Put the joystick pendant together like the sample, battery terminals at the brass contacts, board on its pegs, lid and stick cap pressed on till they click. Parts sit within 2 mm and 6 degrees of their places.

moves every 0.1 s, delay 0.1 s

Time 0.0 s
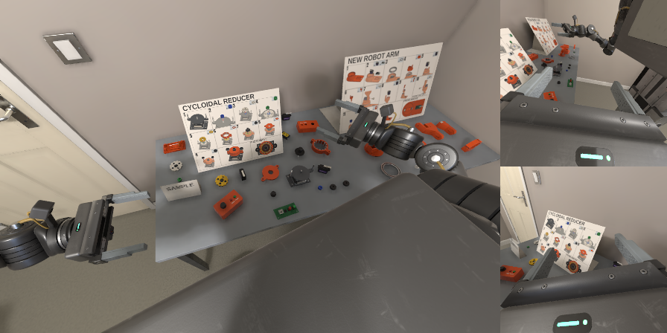C555 R562601370423507563558469575110e626615268 L443601285597507525525501403110e351586206

hold
B500500497
B500500490
B500500479
R501500500 B500500468
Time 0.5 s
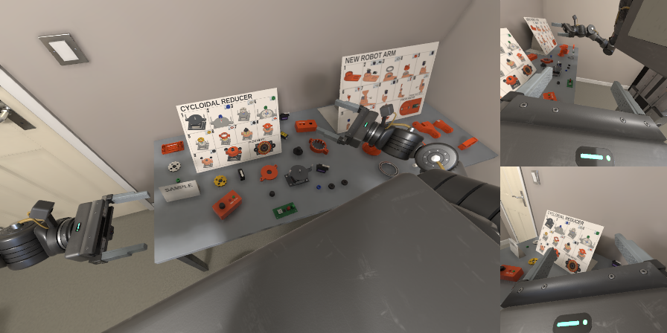C555 R562601370423507563558469575110e626615269 L443601285597507525525501403110e351586205

B500500458
R502500500 B500500450
L501500501 B500500442
R501500499 B500500435
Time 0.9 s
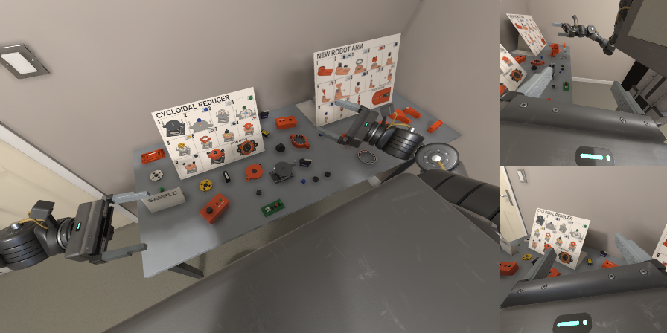C555 R562601370423507563558469575110e625615270 L443601285597507525525501403110e351586202

B500500430
B500500425
B500500422
B500500420
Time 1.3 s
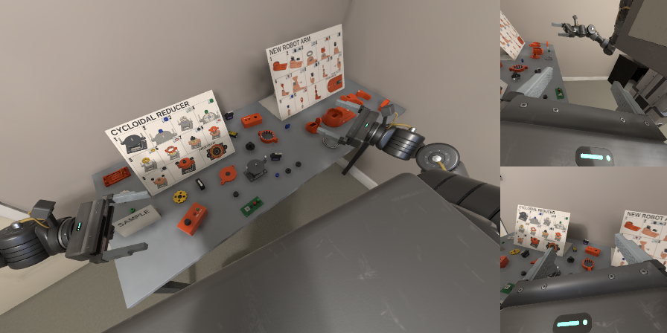C555 R562601370423507563558469575110e625615271 L443602285597507525525501403110e351587202

B500500420
B500500420
B500500423
B500500427
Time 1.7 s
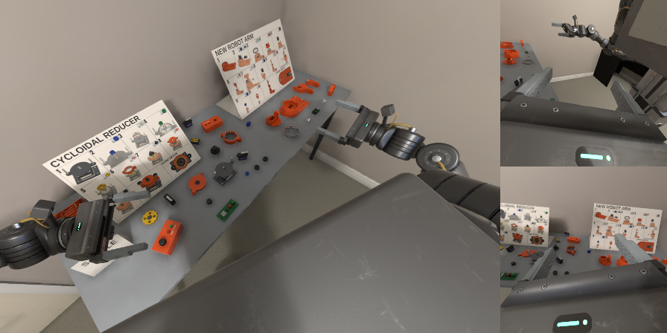C555 R562601370423507563558469575110e625615271 L443601285597507525525501403110e351587202

B500500433
B500500438
B500500446
B500500456
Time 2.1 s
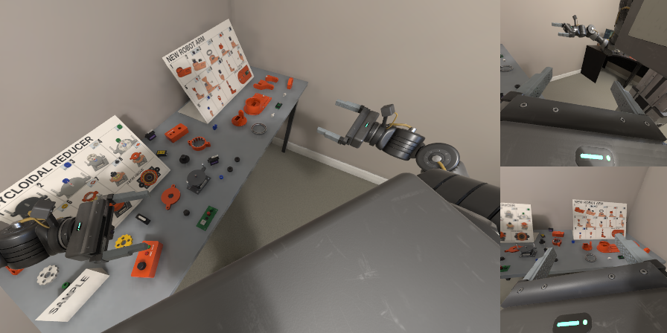C555 R562601370423507563558469575110e625615270 L443601285597507525525501403110e351587203

R499500500 B500500465
L499500499 B500500474
B500500485
R498500500 L499500499 B502500495
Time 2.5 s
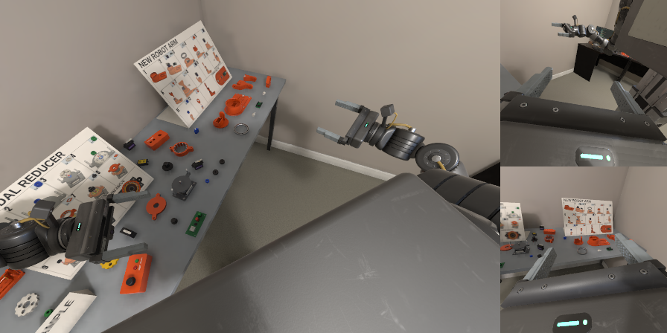C555 R562601370423507563558469575110e626615268 L443601285597507525525501403110e351587205

B509500500
R499500501 B521500501
B534500501
B546500501
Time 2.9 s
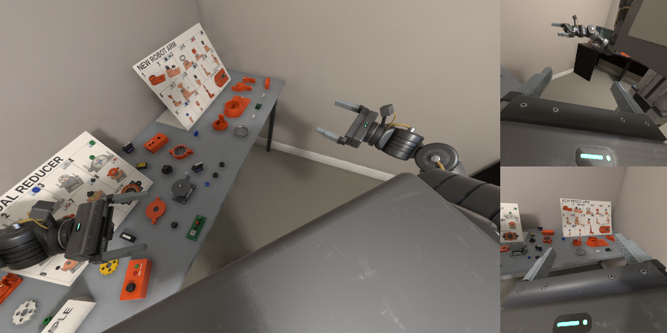C555 R562600371423506563558469575110e626615267 L442601285597507525525501403110e351587206

B555500501
B560500501
B562500502
B561500501
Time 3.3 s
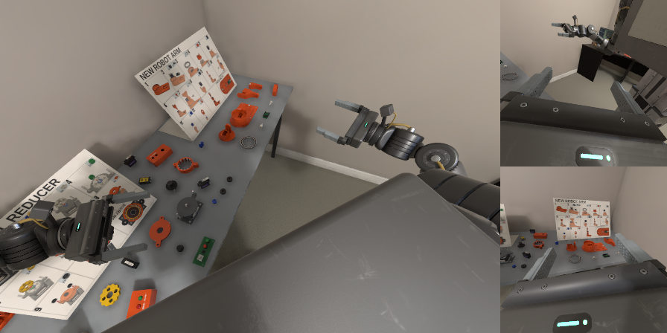C555 R562601370423507563558469575110e628615264 L443602285597507525525501403110e352586203

B558500501
B551500501
B542500501
B530500500
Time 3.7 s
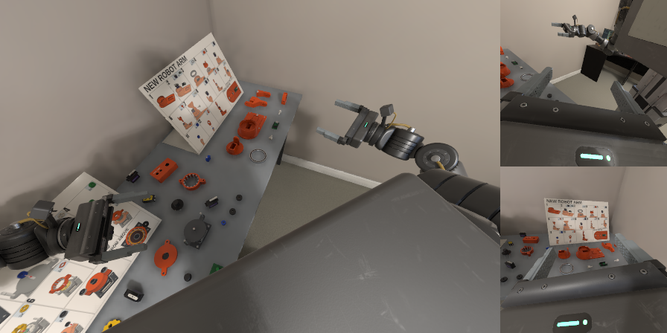C556 R562601370423507563558469575110e628615265 L443602284597507525525500403110e352586203

B516500500
hold
hold
hold
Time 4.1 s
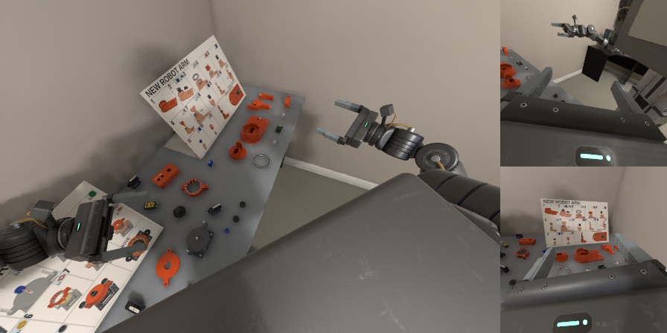C555 R562601370423507563558469575110e626615268 L443602285597507525525500403110e351587206

hold
hold
hold
hold
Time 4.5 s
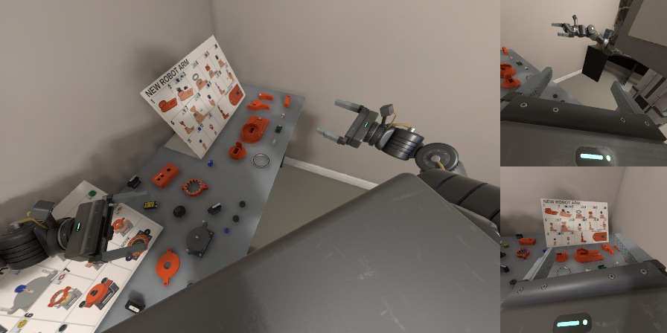C555 R562601370423507563558469575110e627615267 L443602284597507525525500403110e351586205

hold
hold
hold
L495505491500497501500
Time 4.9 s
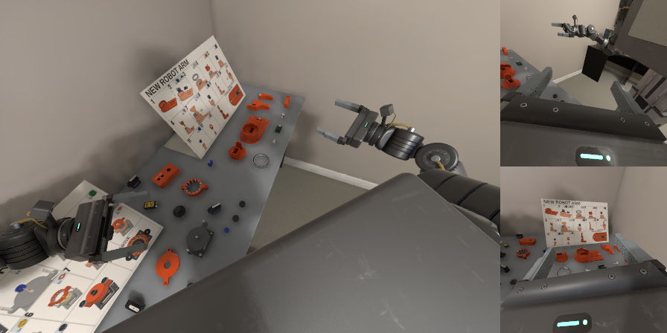C555 R562601370423507563558469575110e626615268 L443602285597507525525501403110e351587206

L490511480500494501500
L484517470499491501500
L479521464499489502500
L475525463499488503500
